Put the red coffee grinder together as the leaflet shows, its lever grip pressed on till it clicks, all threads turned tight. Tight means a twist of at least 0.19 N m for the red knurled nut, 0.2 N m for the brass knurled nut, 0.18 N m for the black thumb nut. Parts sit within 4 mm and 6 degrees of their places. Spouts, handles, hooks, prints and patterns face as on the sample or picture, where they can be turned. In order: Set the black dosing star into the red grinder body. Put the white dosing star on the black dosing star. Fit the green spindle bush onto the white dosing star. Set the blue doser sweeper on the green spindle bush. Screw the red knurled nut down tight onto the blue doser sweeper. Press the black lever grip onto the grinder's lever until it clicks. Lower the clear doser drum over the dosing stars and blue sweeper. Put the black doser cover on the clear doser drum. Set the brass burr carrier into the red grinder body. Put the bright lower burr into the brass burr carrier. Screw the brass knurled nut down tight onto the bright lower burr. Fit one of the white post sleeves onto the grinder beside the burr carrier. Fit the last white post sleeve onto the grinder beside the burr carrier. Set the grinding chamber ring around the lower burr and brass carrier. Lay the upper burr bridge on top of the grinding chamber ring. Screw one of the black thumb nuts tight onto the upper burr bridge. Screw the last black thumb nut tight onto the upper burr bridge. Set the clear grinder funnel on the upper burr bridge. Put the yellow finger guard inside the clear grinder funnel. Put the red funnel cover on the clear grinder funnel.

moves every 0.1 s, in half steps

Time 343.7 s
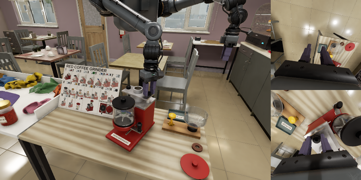C528 R517595409499600502422500438033e461488437 L627561451500600500471500404034e620474523

R497500499500398500500e503500501
R499500498500398500500e497502499
R499500498500398500500e503502501
R500500500500398500500e500498500
R502498499500398500500e497498499
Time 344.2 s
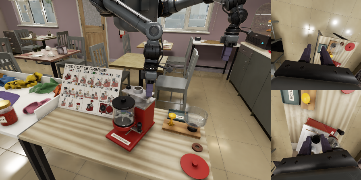C528 R517595409498600500508500400033e461488437 L627561451500600500471500404034e620474523

R500500500500398500500e497500499
R500500500500396500500e492502498
R500500500500400500483
R500500500500414500500
R502500499500430500500
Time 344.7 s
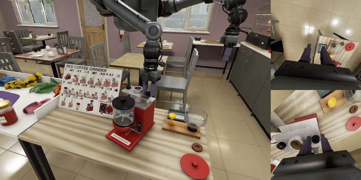C528 R517595409499600498584500445033e461486437 L627561451500600500471500404034e620474523

R502500499500460500500
R500500500
hold
hold
R502500499499500498493
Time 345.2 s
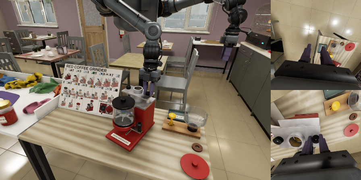C528 R517595409498600498589500455023e461485438 L627561451500600500471500404034e620474523

hold
hold
R503500501500528500500
R503500501500560500500
R503500501499582498500
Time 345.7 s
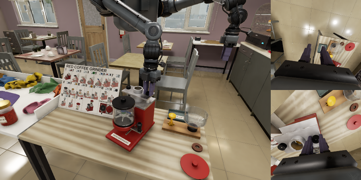C528 R517595409498600498572500430023e461487437 L627561451500600500471500404034e620474523

R503500501499596498500
R503500501500602500500
R503500501500604500500
R503500501499604498500
R503500501499604498500
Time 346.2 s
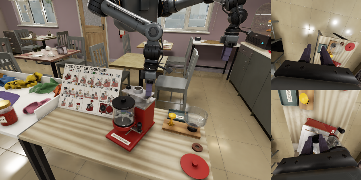C528 R517595409497600500493500400023e459494437 L627561451500600500471500404034e620474523

R503500501499604498500
R503500501499604498500
R503500501499604498500e493504500
R504500502499602498500
R504500502499602498500e493502497
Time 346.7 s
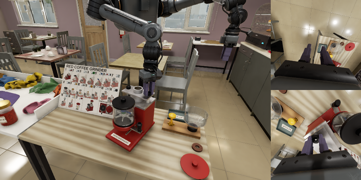C528 R517595409499600502408500461023e457498437 L627561451500600500471500404034e620474523

R504500502500604500500
R504500502500602500500e493512500
R504500502499602498500e492502498
R504500502499602498500
R506500501500602500500e494508502
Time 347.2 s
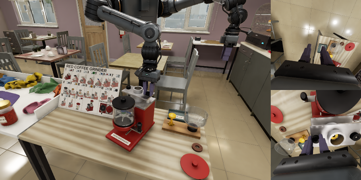C528 R517595409501600502416500555023e454500437 L627561451500600500471500404034e620474523

R506500501502604499500e494500502
R506500501501604497500
R506500501499602498500e497500499
R506500501499602498500
R504500500501602497500e493510500
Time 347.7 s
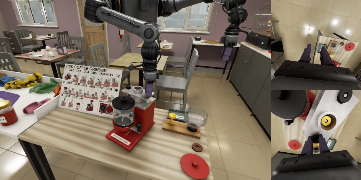C528 R517595409502600500500500600023e453501437 L627561451500600500471500404034e620473523

R504500500501602497500
R504500500499602498500e494514502
R504500500499604498500e500500500
R504500500499604498500
R504500500499600498510e504496500
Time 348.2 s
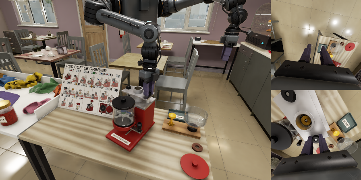C528 R517595409501600498584500555023e453503437 L627561451500600500471500404034e620474523

R504500500499586498500
R504500500499568498500
R500500500498540501500
R497500499498514501500
hold
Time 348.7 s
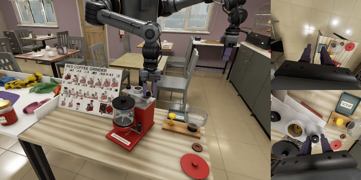C528 R517595409500600497599500515033e453504437 L627561451500600500471500404034e620473523

hold
R500500500
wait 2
R500500500500472500500
R500500500500440500500
R500500500500418500500e502480496
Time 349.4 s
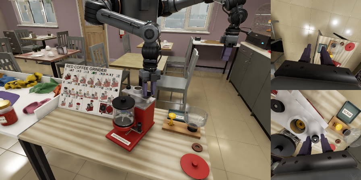C528 R517596409501600497589500545033e453503437 L627561451500600500471500404034e620473523

R500498500500404500500
R500498500500400500500
R501500502500398500500
R501500502500396500500e510476496
R501500502500398500500
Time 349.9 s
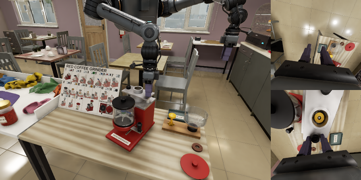C528 R517595409503600499513500599033e454497437 L627561451500600500471500404034e620474523

R500500500500398500500
R500500500500398500500
R500500500500398500500e514472500
R500500500498398501500
R500500500498398501500
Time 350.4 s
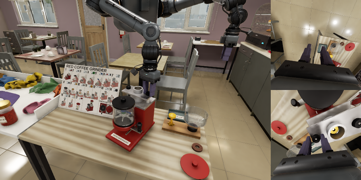C528 R517595409502600501432500573033e457490437 L627561451500600500471500404034e620474523

R500500500500396500500
R497498499500398500500e508490502
R498500501500398500500e502502499
R500500500500398500500
R502500499500398500500e507496500
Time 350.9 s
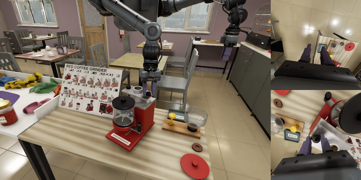C528 R517595409500600502401500483033e460488437 L627560451500600500471500404034e620473523

R500502500500396500500e506506501
R498502501500398500500e503500501
R498498501500398500500e500500500
R499498498500396500500
R499502498500396500500e506500501
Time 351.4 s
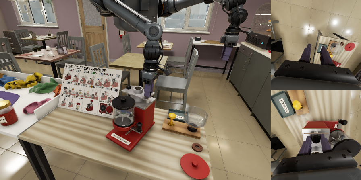C528 R517595409498600501470500405033e461487437 L627561451500600500471500404034e620474523

R502500499500398500500e497506499
R500500500500398500500e494504499
R499498498500398500500e494500499
R501500497500398500500
R500502500500400500483
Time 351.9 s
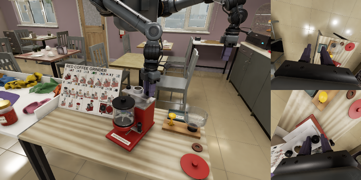C528 R517595409498600499555500416033e461487437 L627561451500600500471500404034e620474523

R501500502500412500500
R500500500500432500500
R500498500500462500500
R500500500500488500500
R502500499
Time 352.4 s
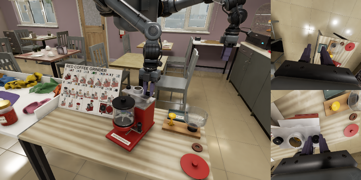C528 R517595409499600498589500455023e462483438 L627561451500600500471500404034e620474523

hold
hold
hold
R502500499500528500500
R502500499500560500500
R502500499500582500500
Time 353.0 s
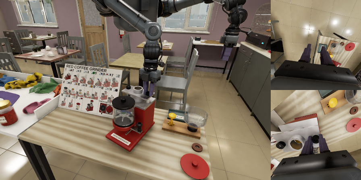C528 R517595409498600498577500436023e462485438 L627561451500600500471500404034e620474523

R502500499500596500500
R502500499500602500500
R502500499500602500500
R503500501500602500500
R501500502500602500500
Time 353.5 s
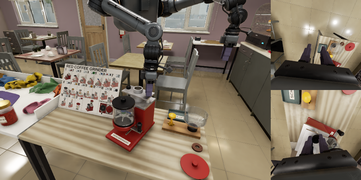C528 R517595409497600500502500400023e459493437 L627561451500600500471500404034e620474523

R501500502500602500500
R501500502500602500500
R501500502500602500500
R504500502500602500500e494514499
R504500502500604500500e497498499
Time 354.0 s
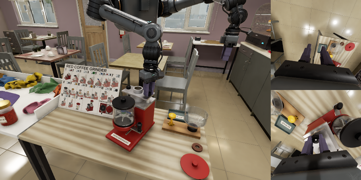C528 R517596409499600502412500452023e456499437 L627561451500600500471500404034e620474523

R504500502500604500500
R504500502500602500500e494498502
R504500502500602500500
R504500502500602500500e493508500
R504500502500602500500e494504499
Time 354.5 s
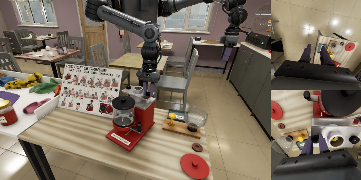C528 R517596409501600502412500547023e454500437 L627561451500600500471500404034e620474523

R506500501500602500500
R506500501500602500500e494506502
R506500501500602500500e498500501
R506500501499602498500
R506500501499602498500e496512500
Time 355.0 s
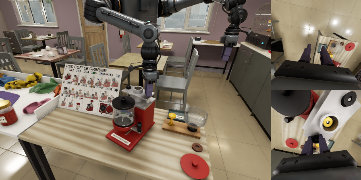C528 R517596409502600500481500598023e453502437 L627560451500600500471500404034e620474523

R506500501499602498500
R506500498499602498500e500504500
R506500498499602498500
R506500498499602498500e504500500
R504500500499600498510e506494498
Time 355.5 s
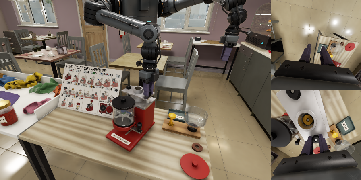C528 R517596409501600498571500570023e452503437 L627561451500600500471500404034e620474523

R504500500499586498500
R503500498499568498500
R503500498500540500500
hold
hold
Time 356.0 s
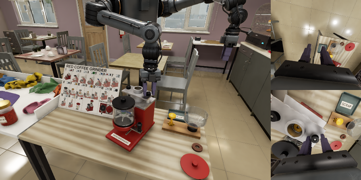C528 R517596409500600498599500515033e453505437 L627561451500600500471500404034e620474523

hold
hold
hold
R500500500500470500500
R500500500500438500500
R500500500500416500500e499480498
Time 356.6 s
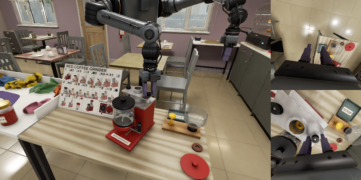C528 R517596409501600498595500532033e453504437 L627561451500600500471500404034e620474523

R500500500500402500500
R503498501500396500500
R501500502500394500500
R500500500500394500500e506478498
R500500500500394500500
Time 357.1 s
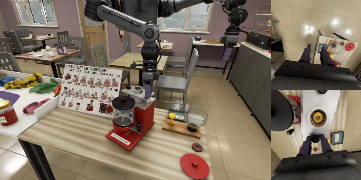C528 R517596409502600499519500598033e454498437 L627561451500600500471500404034e620474523

R500500500500394500500e512474500
R501500502500394500500
R500498500499394498500
R498500501500394500500
R498500501500394500500e518472503
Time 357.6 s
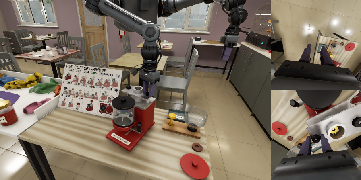C528 R517596409502600502426500568033e457492437 L627561451500600500471500404034e620474523

R500500500500394500500
R500500500500394500500e510488501
R500500500500394500500e504500500
R500500500500394500500e504500500
R500500500500394500500e502502499
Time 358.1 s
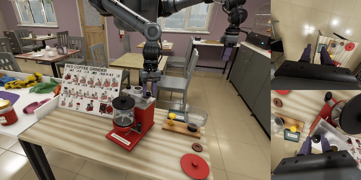C528 R517596409500600502404500472033e460488437 L627561451500600500471500404034e620474523

R498500501500394500500e503504501
R498500501500396500473
R500500500500410500500e506496501
R501500497500430500500e503504501
R499500498500460500500
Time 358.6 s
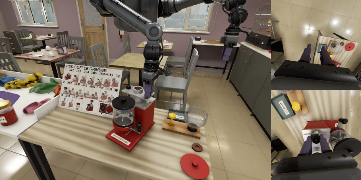C528 R517596409498600501461500408024e461488437 L627561451500600500471500404034e620474523

R501500502500486500500
hold
hold
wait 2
R501500502500530500500
R501500502500562500500
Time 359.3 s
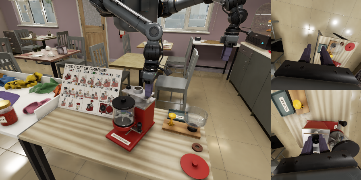C528 R517596409498600501458500409023e461489437 L627561451500600500471500404034e620474523

R501500502500586500500
R501500502500602500500
R502500503500608500500
R502500503500610500500
R502500503500610500500
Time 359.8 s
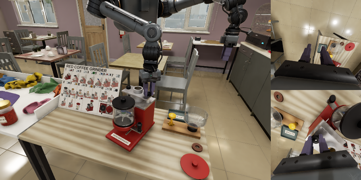C528 R517596409499600502405500469023e457496437 L627561451500600500471500404034e620474523

R503500505500610500500
R505500504500610500500e489516502
R505500504500606500500e494504502
R505500504500588500500
R507500503499570498500e494506499
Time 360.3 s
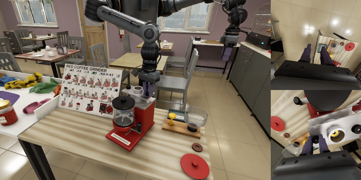C528 R517596409501600502428500569023e454500437 L627561451500600500471500404034e620473523

R507500503499562498500
R507500503499560498500
R507500503499560498500e497494499
R507500503499558498500
R507500500499558498500
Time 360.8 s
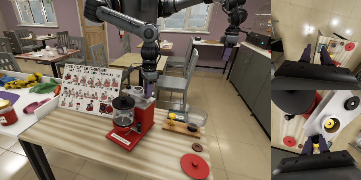C528 R516596409502600500477500597023e453501437 L627561451500600500471500404034e620474523

R507500500499560498500
R507500500499560498500
R507500500499560498500e498506501
R507500500501562497500
R503500501500486500500
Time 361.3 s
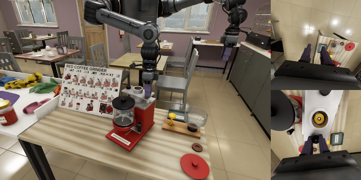C528 R517596409502600499531500595023e452503437 L627561451500600500471500404034e620474523

hold
hold
hold
hold
R500500500500510500500
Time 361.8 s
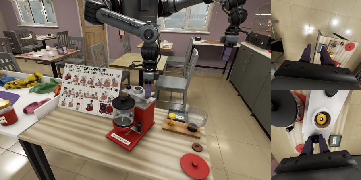C528 R517596409501600499516500599023e453503437 L627561451500600500471500404034e620474523

R500500500500520500500
R500500500500518500500
hold
hold
R500500500500520500500e502496499
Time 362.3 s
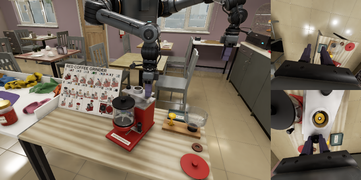C528 R517596409501600499524500597023e453503437 L627561451500600500471500404034e620474523

R500500500500532500510e502494499
R500500500500524500500
R500500500500512500500
hold
hold
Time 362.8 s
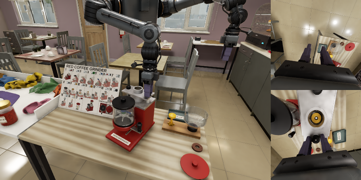C528 R517596409501600499538500592033e453502437 L627561451500600500471500404034e620474523

hold
R500500500500500500503
hold
hold
hold
R500490500e502484499
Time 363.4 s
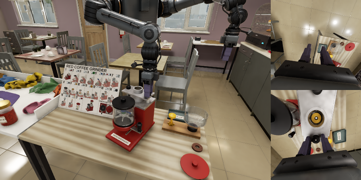C528 R517596409501600499539500592036e453502437 L627561451500600500471500404034e620474523

R500476500e497472499
R500456500e498454497
R498442501e493442497
R499434498e494436502
R499444498e495446503
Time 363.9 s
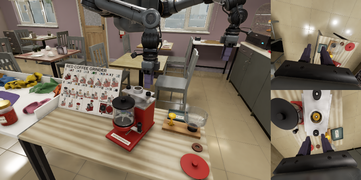C528 R517583409501600499538501592036e452489437 L627561451500600500471500404034e620474523

R500460500e499464503
R501476502e504476502
R501490502
hold
R500500500
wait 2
B500502497
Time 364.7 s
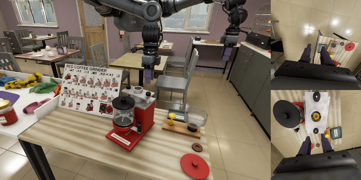C528 R517577409501600499538500592036e452484437 L627561451500600500471500404034e620474523

B500506490
B500510483
B500514477
B501517471
B501521464
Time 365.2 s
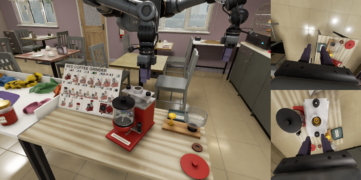C528 R511577411501600499545500589036e449484444 L624561445500600500464500407034e622474517

B501525458
B501529452
B501531447
B502534442
B502537438
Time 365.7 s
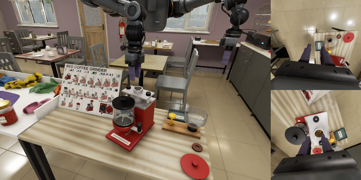C528 R497577418501600499561500579036e443484462 L615561430500600500447500415034e627474501

B502540433
B503542429
B503543426
B503545424
B503546422
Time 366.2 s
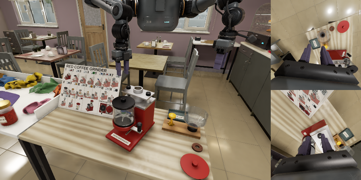C528 R481577433501600499581500559036e440484490 L597561412500600500426500433034e628474476

B504547420
B504548418
B503548418
B503548418
B504548419
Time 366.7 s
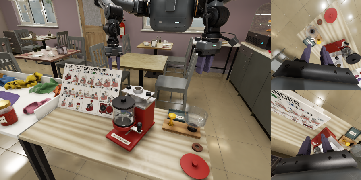C528 R468577454500600498595500531036e447484522 L571561398500600500408500460034e621474450

B504548420
B503546421
B503545423
B503543427
B503541430
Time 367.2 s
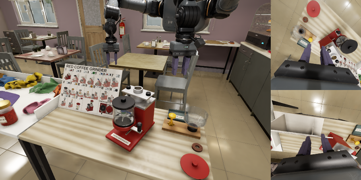C528 R462577475500600498600500504036e462484548 L546561393500600500401500486034e607474427

B502539434
B502537438
B502534442
B501531447
B501528453
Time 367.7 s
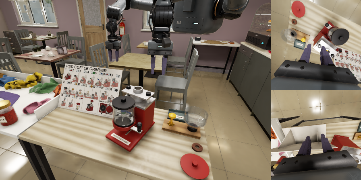C528 R462577496499600499597500477036e479484565 L522561394500600500401500513034e591474413

B501524459
B501521465
B500517471
B500513477
B500509484
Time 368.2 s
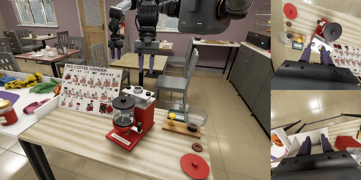C528 R465577506499600499594500465036e490484572 L511561398500600500403500526034e582474407

B500506491
hold
hold
hold
hold
